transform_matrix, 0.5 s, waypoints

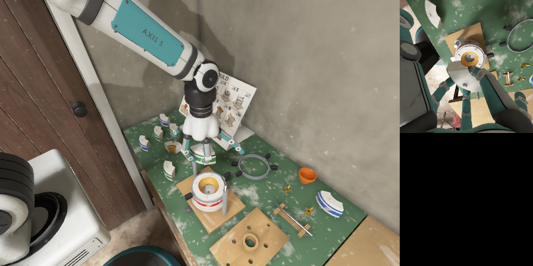R 475 -78 211, -5 -2 -100, 10 -100 1, 158, tips 0 -118 127, 14 -5 151, 69 95 129, -17 24 146, -28 -10 147. Base. Camera 207 -376 645, 50 56 -66, 71 -70 -6
matrix: 0.994 0.099 -0.053 0.475 0.098 -0.995 -0.018 -0.078 -0.055 0.012 -0.998 0.211; gripper: 0.158; thumb: 0.000 -0.118 0.127; index: 0.014 -0.005 0.151; middle: 0.069 0.095 0.129; ring: -0.017 0.024 0.146; little: -0.028 -0.010 0.147
base: 0.000 0.000 0.000

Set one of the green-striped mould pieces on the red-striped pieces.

matrix: 0.960 0.278 -0.039 0.434 0.277 -0.961 -0.026 -0.129 -0.045 0.014 -0.999 0.121; thumb: 0.000 -0.118 0.128; index: 0.005 -0.001 0.146; middle: 0.069 0.095 0.130; ring: -0.013 0.020 0.144; little: -0.023 -0.009 0.146
